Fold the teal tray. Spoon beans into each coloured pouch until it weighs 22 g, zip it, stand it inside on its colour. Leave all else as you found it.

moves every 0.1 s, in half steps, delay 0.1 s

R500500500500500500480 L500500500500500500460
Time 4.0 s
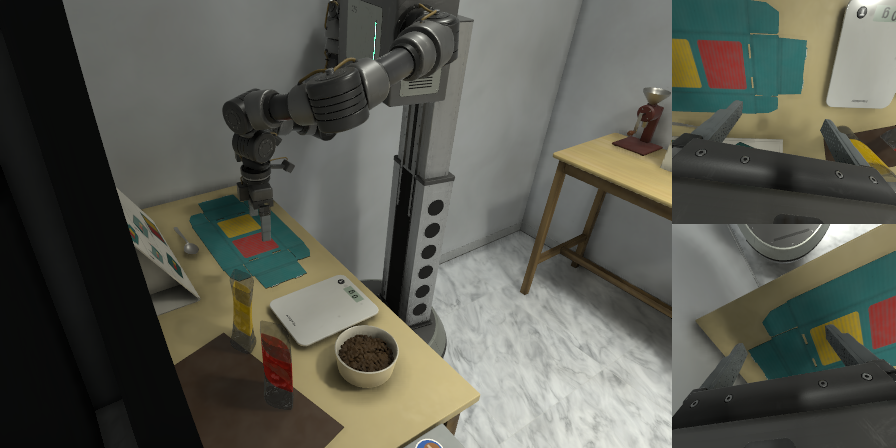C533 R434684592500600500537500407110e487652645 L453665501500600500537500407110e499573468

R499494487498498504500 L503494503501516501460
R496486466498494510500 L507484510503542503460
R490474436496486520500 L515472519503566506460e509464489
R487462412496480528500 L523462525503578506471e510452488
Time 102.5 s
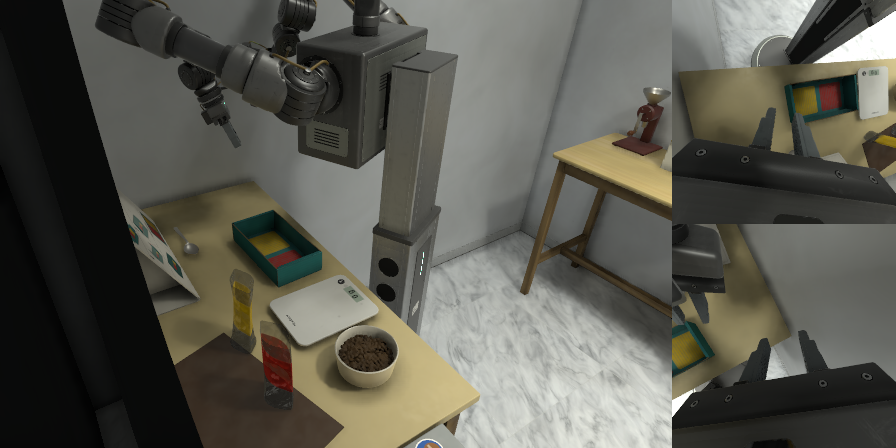C533 R436620605449584518471464589040e476520638 L430641569543590494522483404024e390548517

hold
L501500499
hold
hold
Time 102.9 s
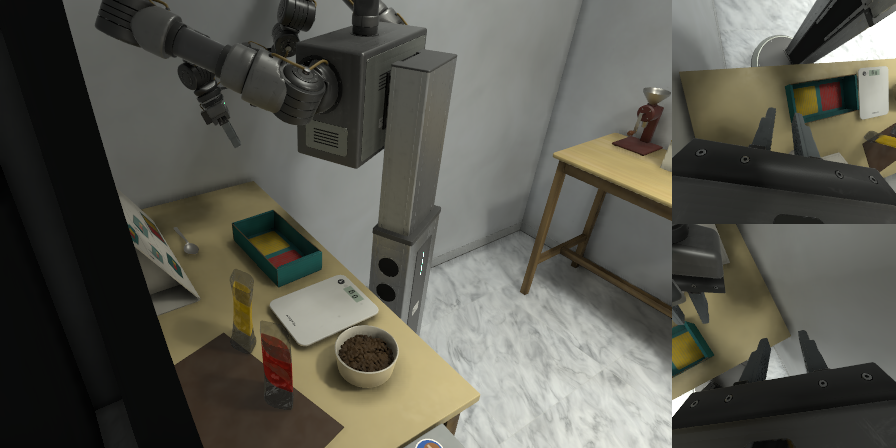C533 R436620606449584518471464589040e476520638 L430641570543590494522483404024e390548517

hold
L493508501488476505500 B500500500
L486514502477450510500
L480518502470430514500
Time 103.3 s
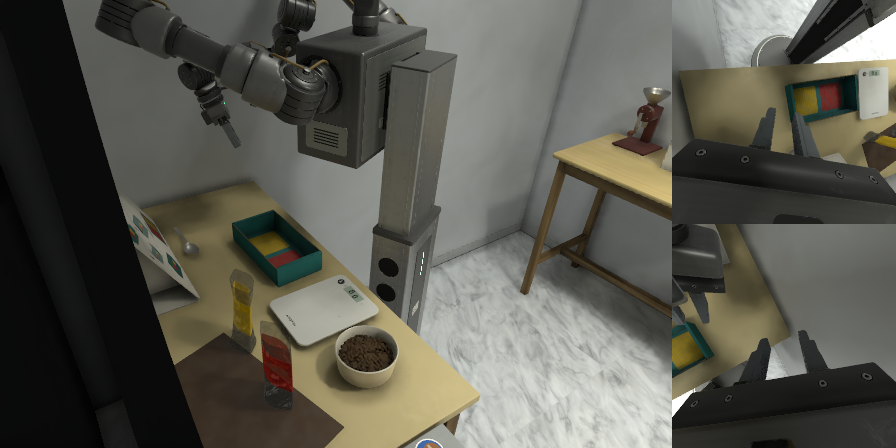C533 R436620606449584518471464589040e476520638 L430641570542590494526481405024e389549518

L479518500471426516500
L477518499471424516500
L476518497468424515500e500504508
L475518496468424515500e501502513
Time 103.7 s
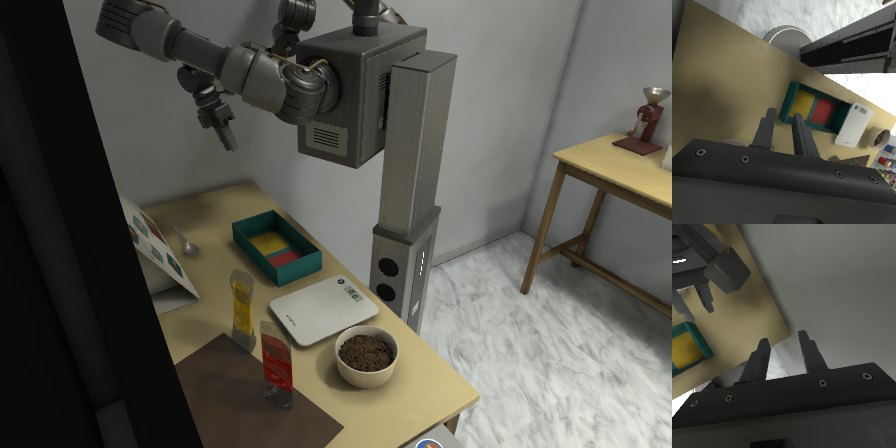C533 R436620606449584518471464589040e476520638 L426645570536593494569469435024e389551518

L475516496469424517500e500500508
L476514495472422517500e498506504
L475514493472422517500e500506508
L475514490472422517500
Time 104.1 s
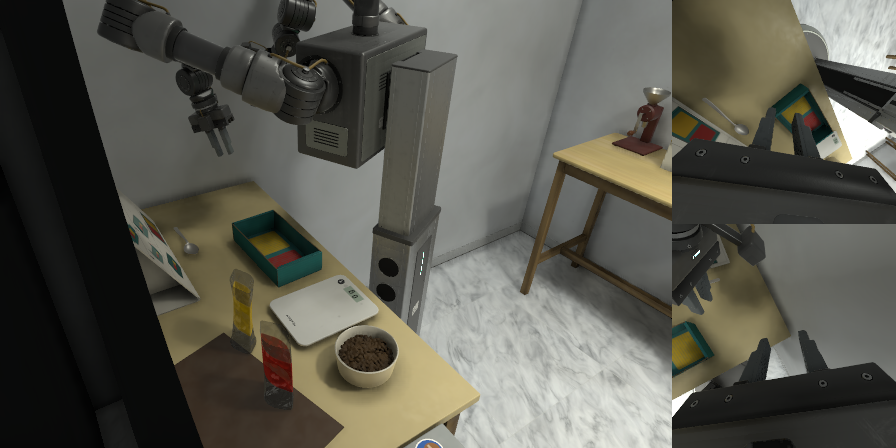C533 R436620606449584518471464589040e476520638 L421648569530595492594469486024e389552520

L475514490472424517500
L475514490474424516500
L475514490472422517500
L475516487474422519500
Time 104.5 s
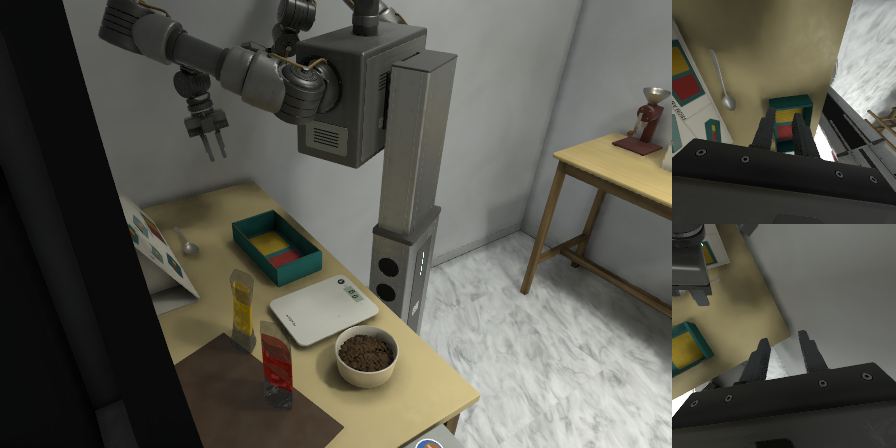C533 R436620606449584518471464589040e476520638 L416651567524596488590482540024e388554522

L475516487474422519500e499508511
L475518485475422517500e500510508
L475518485476422519500
L475518482475422520500
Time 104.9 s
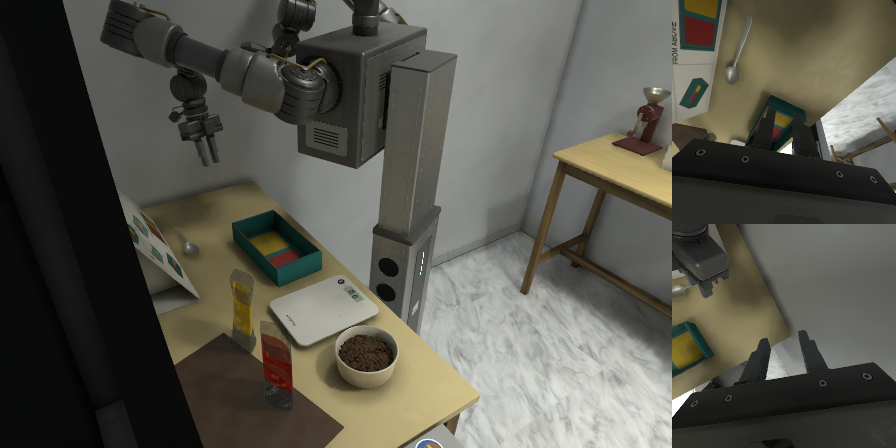C533 R436620606449584518471464589040e476520638 L410654565521596483557502582024e388556523

L474520483475422520500
L475522482475422520500
L475524482476424522500
L475524482478424523500
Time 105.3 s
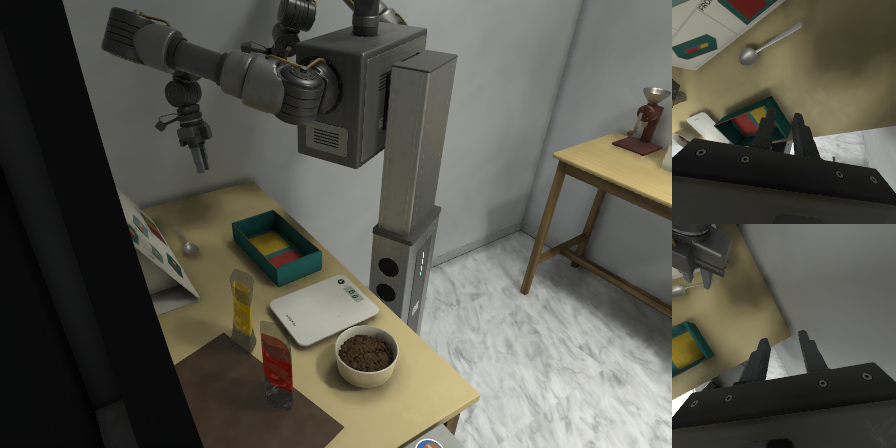C533 R436620606449584518471464589040e477520638 L405659561519595477505522597024e387561524

L477528480478424523500e496520504
L477530480478422523500
L477532478476422522500
L477536478478422523500e497522506
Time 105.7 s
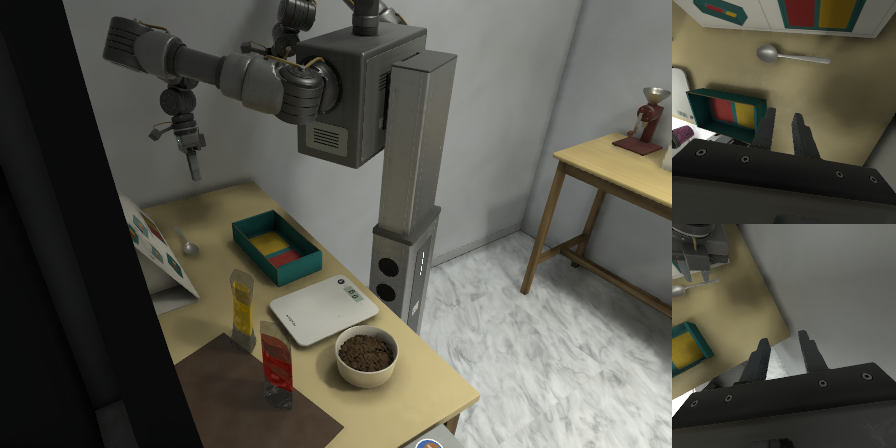C533 R436620606449584518471464589040e476520638 L401664557518594472453533582024e386565525

L477538478478424523500e499518511
L477540478478424526500e499522511
L478542476478424526500e496540501
L478546476478424526500e496546501
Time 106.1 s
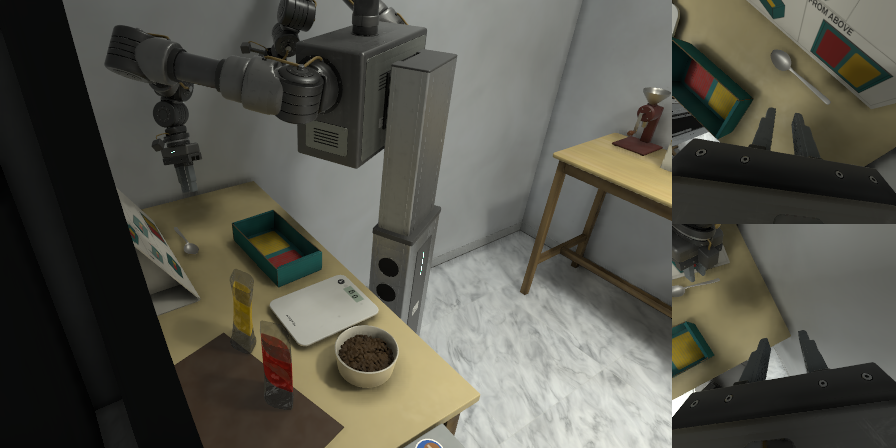C533 R436620606449584518471464589040e476520638 L396671553520592467414533540024e385570527

L478548476478424526500
L480554475476424527500
L481558474476424527500
L481552476479432524500
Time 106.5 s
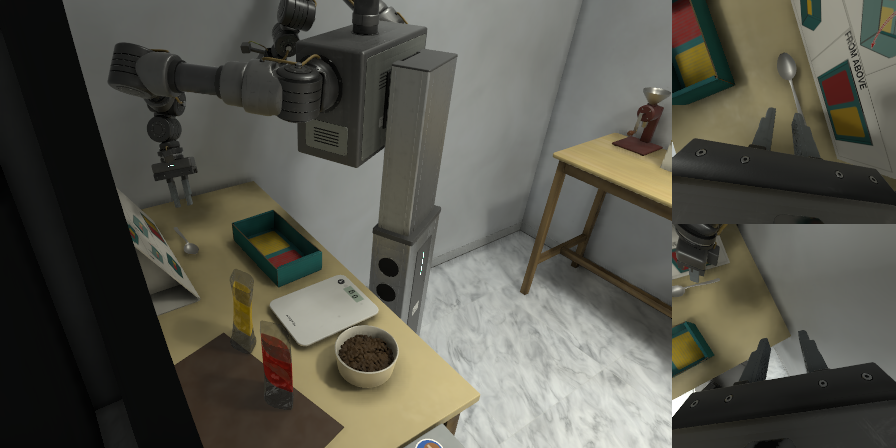C533 R436620606449584518471464589040e476520637 L392681548522590463403518486024e385580527

L484548479482440522500
L489530488488464514500
hold
hold
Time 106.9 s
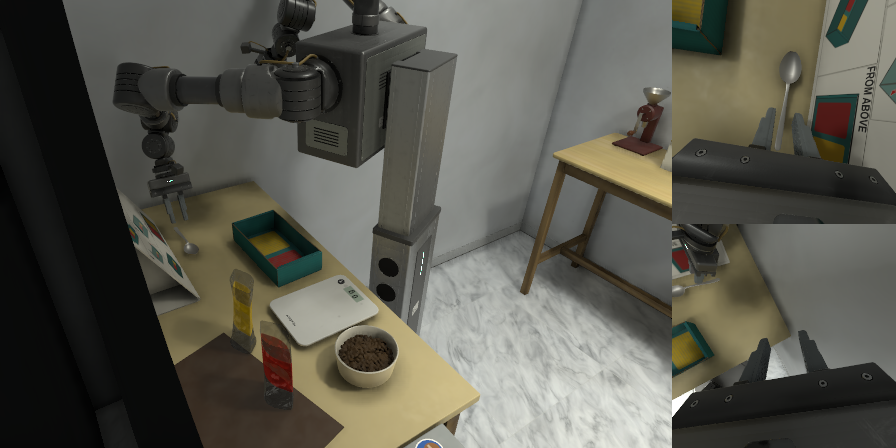C533 R436620606449584518471464589040e476520637 L389690544525589461415501448024e385590527

hold
hold
L500518500500498503500
L500538500498498504500
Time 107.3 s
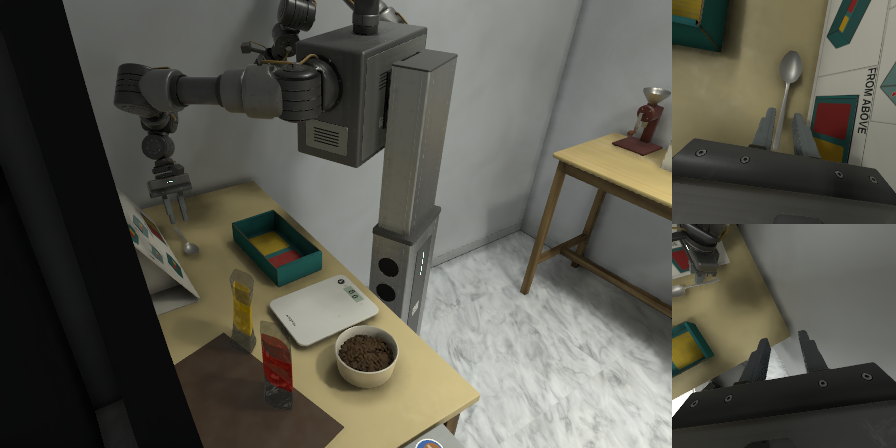C533 R436620606449584518471464589040e476520637 L389690544525589461415500447024e385590527

L501552499497498506500
L499548501497498506500
L499538501
L500528500
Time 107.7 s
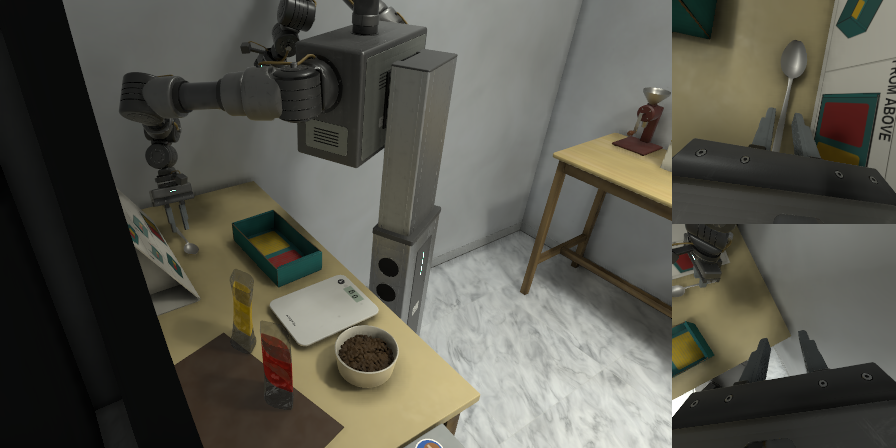C533 R436620606449584518471464589040e476520637 L388699544522589459416497446024e386596529

hold
L501506499
L500500500
hold
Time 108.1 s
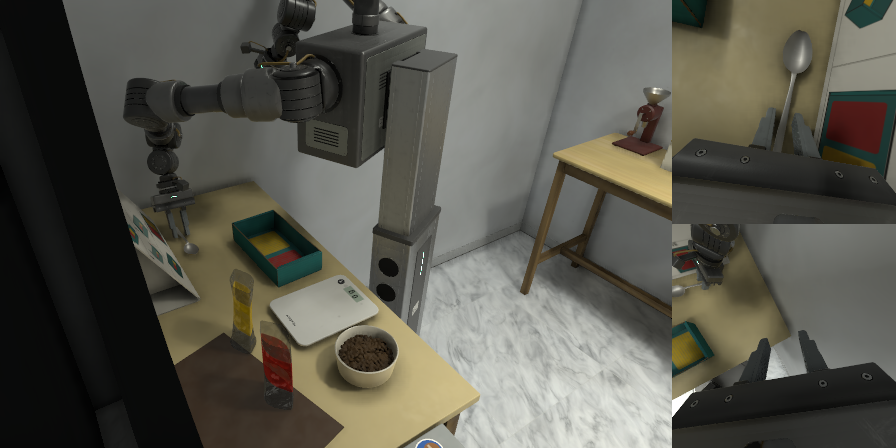C533 R436620606449584518471464589040e476520637 L388703544522589459416496446024e387599530

hold
L500500500500500500476
hold
hold
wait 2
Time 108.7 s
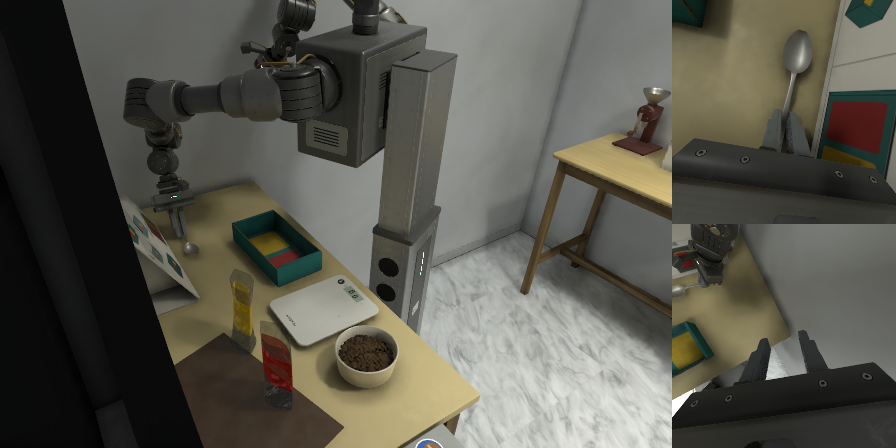C533 R436620606449584518471464589040e476520637 L388703544522589459416496446009e387599530

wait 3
L500486500
L500470500e493474495
L500450500e491458490
L500440500e491454490
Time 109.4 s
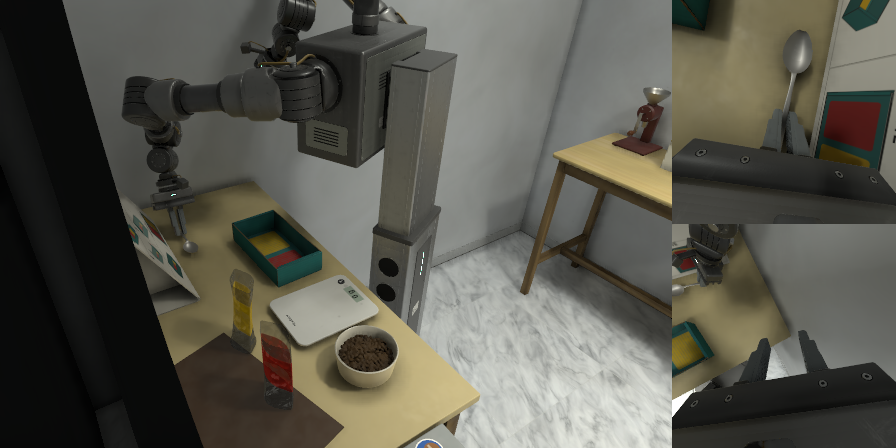C533 R436620606449584518471464589040e476520638 L388700544522589460416496446008e386597530

L500440500e493448493
L500450500e497448500
L501470499e498464504
Le499488501
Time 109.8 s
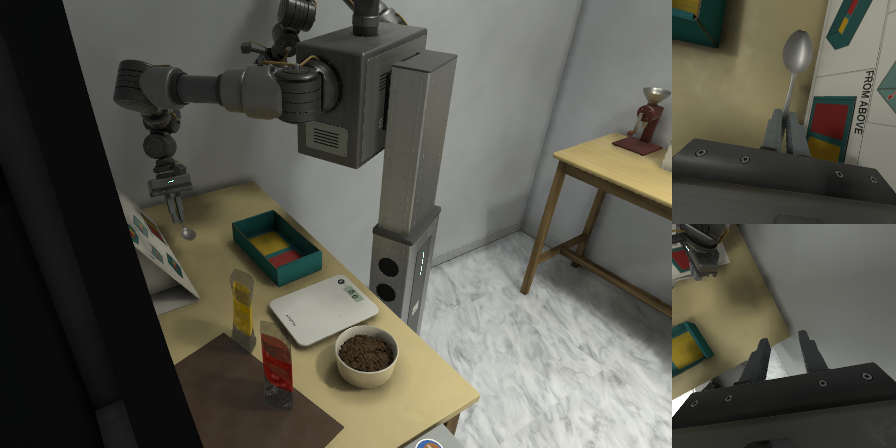C533 R436620606449584518471464589040e477520638 L388689544522589460416496446008e385587528

hold
hold
L500498500
hold
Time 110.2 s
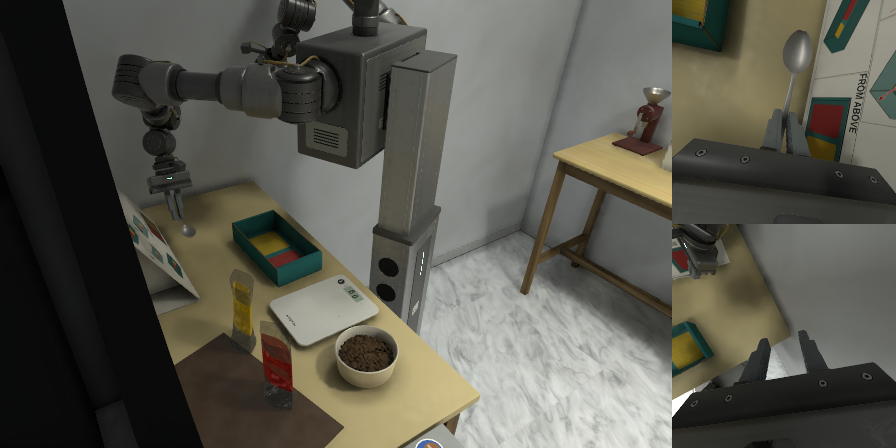C533 R436620606449584518471464589040e477520638 L388688544522589460416496446008e385585528

R500500500500500500490 L501496501500502500500
L501480504501512499500
L500458508506526497500
L498430515512544495500
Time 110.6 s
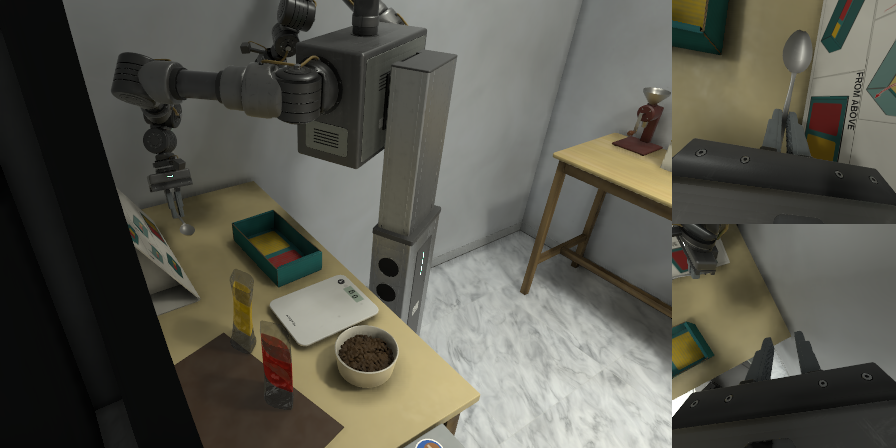C533 R436620606449584518471464589030e476520638 L388685544520589459413497450008e385584528

L499410520515558492500e505414493
L502396523516568491500e510402493
L502394523516570491500e513402485
L500396521516568491500e517408480
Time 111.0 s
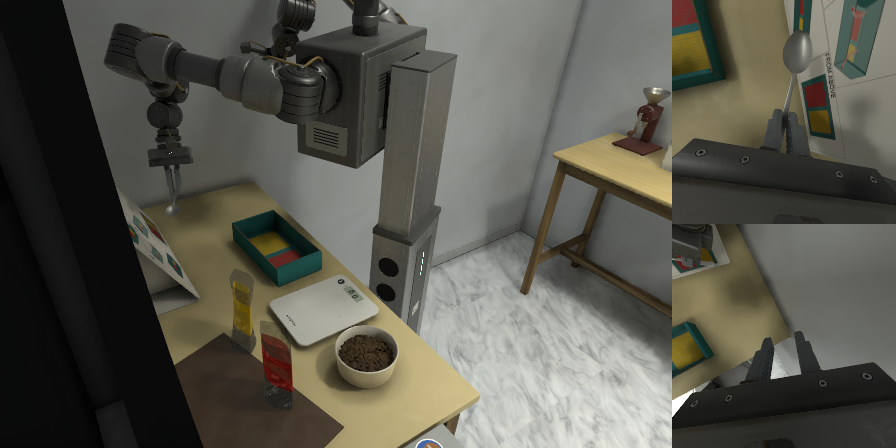C533 R436620606449584518471464589030e476520638 L388668548509592463401505489008e386569526

L500400521515566492500
L501418518513556494500
L501442513509542495500
L501468507504522496500
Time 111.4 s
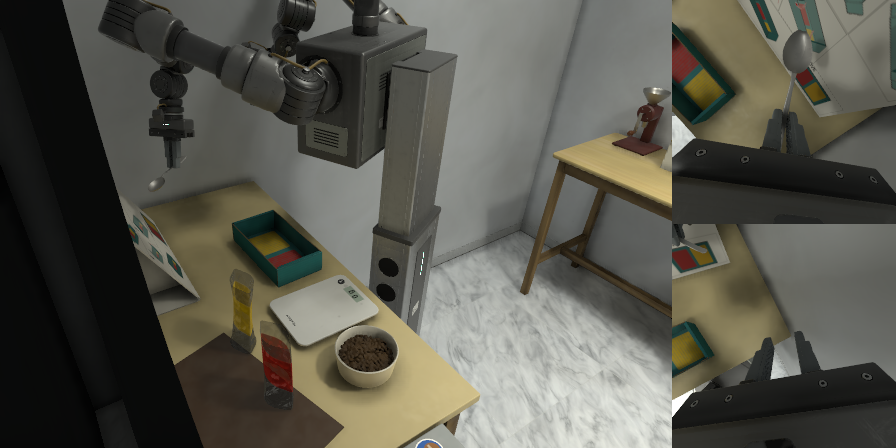C533 R436620606449584518471464589030e476520638 L388650552499596471405508531008e389552522

L500488503501508499500
hold
hold
L500500500
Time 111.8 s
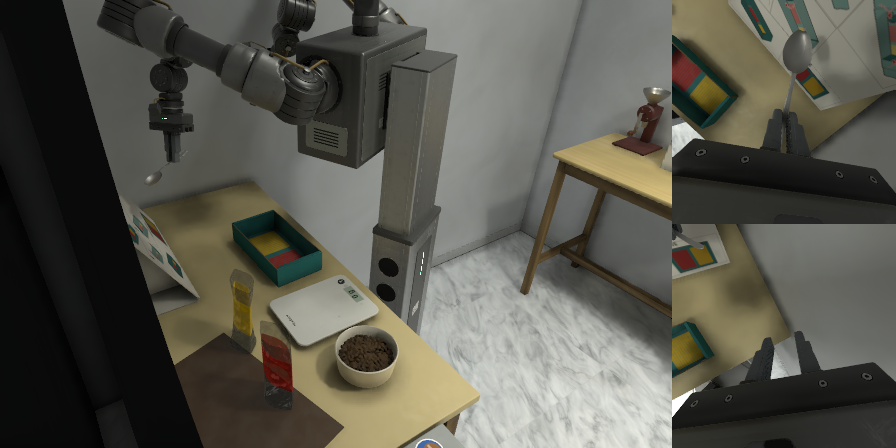C533 R436620606449584518471464589030e476520638 L388647553498596472408509537008e390549520

B499500503
B496500510
B491500522
B486500534
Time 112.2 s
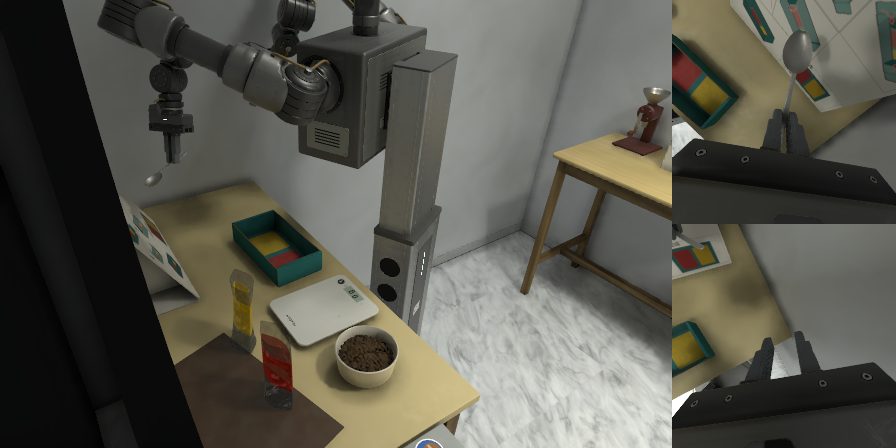C533 R435620604449584517470464588030e476520637 L389647550499596472407509535008e391549518

L503498494501500501500 B481499545
L505498493 B477499555
R503498494 L503498494 B473498564
B470498571
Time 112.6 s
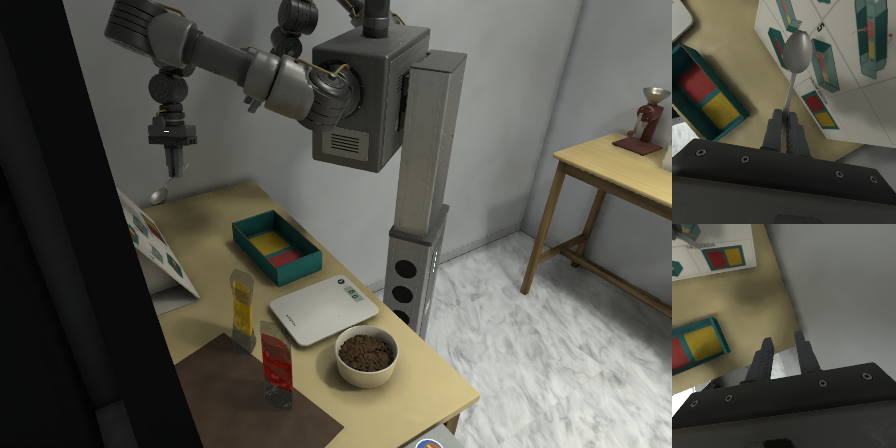C533 R436620587447584510458464583030e473520627 L398647528502596472403508522008e402549499

B468498576
B466498579
L503498500 B465497583
B465497583
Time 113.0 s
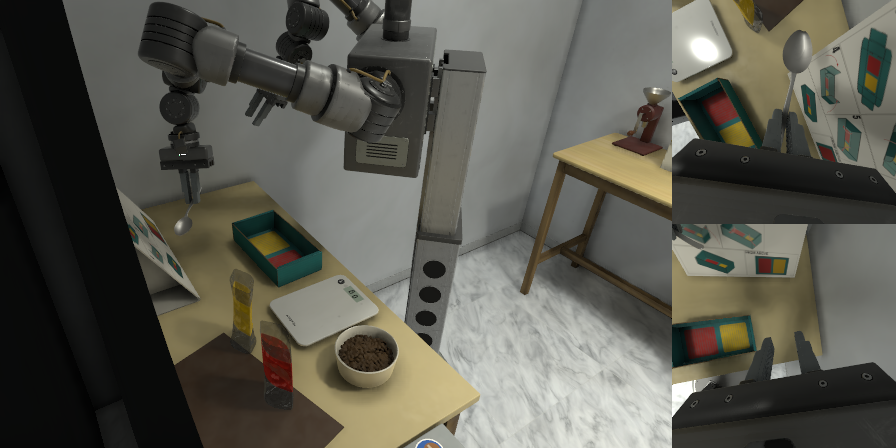C533 R443620561446584498441464572030e470520608 L419647494508596473400508501008e428549468

B465497582
B467498576
B470498572
B472498567
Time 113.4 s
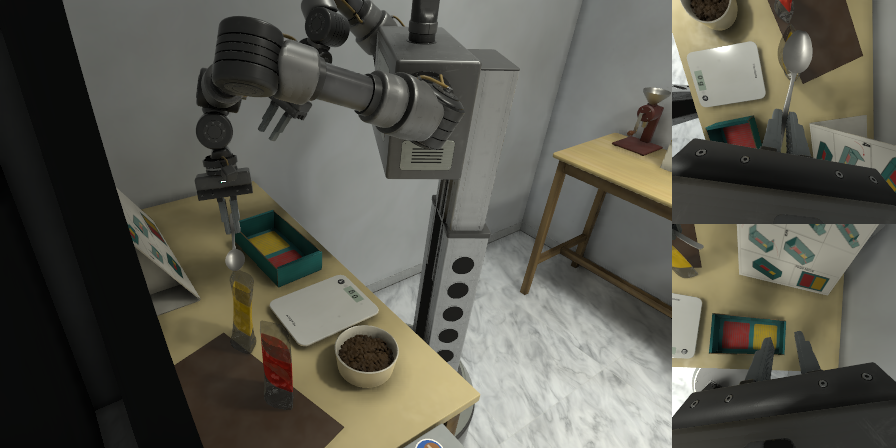C533 R457620536448584486426464557030e471520588 L448647465514596476403508478008e464549441

B475498559
B479499549
L499500501 B484499538
L496500504 B489499528
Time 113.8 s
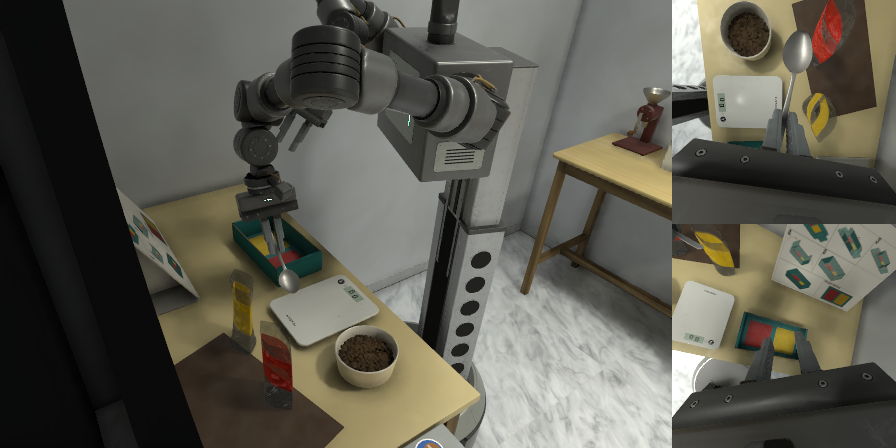C533 R469620521451584478418464544030e476520573 L472647449517596479408508463008e493549428

R494502505 B493499517
R494502505 L494500505 B498499509
B500499513
B501499527
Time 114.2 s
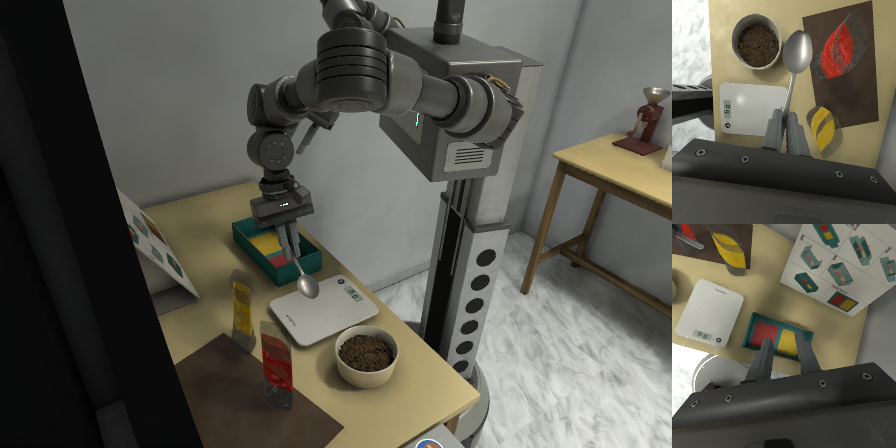C533 R472620518452584475416464541030e477520569 L478647447518596479409508459008e502549425

R500500497 L502500496 B500499543
B500499556
R506498495 L507500493 B500499565
B500499573
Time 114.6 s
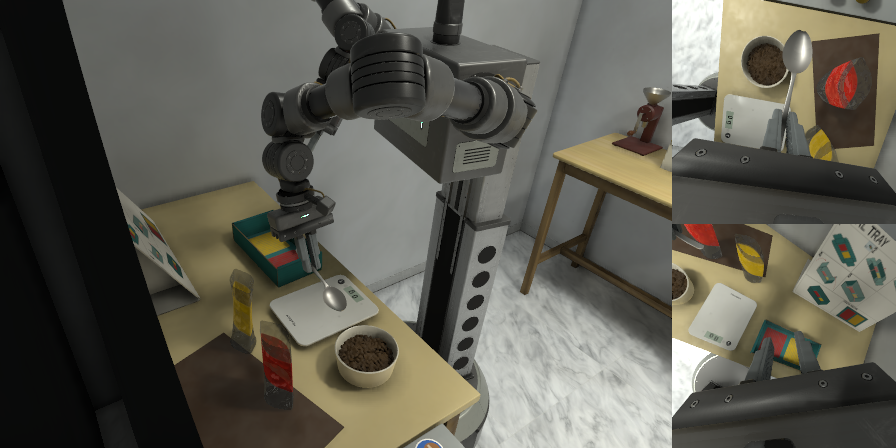C533 R476620505456584469411464530030e475520559 L491647435521596482415508447008e515549418

R500500500 B500499577
R500500500 B500499578
B500499575
B501499569
